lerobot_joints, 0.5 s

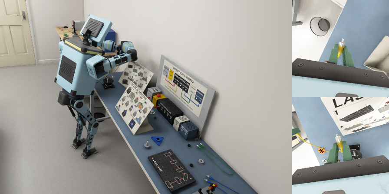R joints 123 21 -96 89 104 -90 80, 499 -69 238, 0 0 -100, -22 -98 0, 13. L joints 111 15 -100 65 -85 83 -134, 593 106 126, 1 2 -100, -5 -100 -2, 13. Torso joints 470. Base. Camera -1028 -1686 1156, 67 54 -52, 68 -73 12
{"right_j1.pos": 122.8, "right_j2.pos": 20.6, "right_j3.pos": -95.6, "right_j4.pos": 88.5, "right_j5.pos": 103.6, "right_j6.pos": -89.9, "right_j7.pos": 79.9, "right_grip.pos": 12, "left_j1.pos": 111.0, "left_j2.pos": 15.5, "left_j3.pos": -100.4, "left_j4.pos": 65.2, "left_j5.pos": -84.8, "left_j6.pos": 82.9, "left_j7.pos": -133.6, "left_grip.pos": 12, "t1.pos": 470.2, "forward.pos": 0.0, "left.pos": 0.0, "turn_left.pos": 0.0}

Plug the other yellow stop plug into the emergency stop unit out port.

{"right_j1.pos": 125.9, "right_j2.pos": 27.9, "right_j3.pos": -92.7, "right_j4.pos": 94.3, "right_j5.pos": 106.1, "right_j6.pos": -94.5, "right_j7.pos": 72.9, "right_grip.pos": 0, "left_j1.pos": 121.7, "left_j2.pos": 25.4, "left_j3.pos": -97.9, "left_j4.pos": 85.5, "left_j5.pos": -78.1, "left_j6.pos": 90.0, "left_j7.pos": -122.4, "left_grip.pos": 0, "t1.pos": 470.2, "forward.pos": -0.1, "left.pos": 0.2, "turn_left.pos": 0.0}
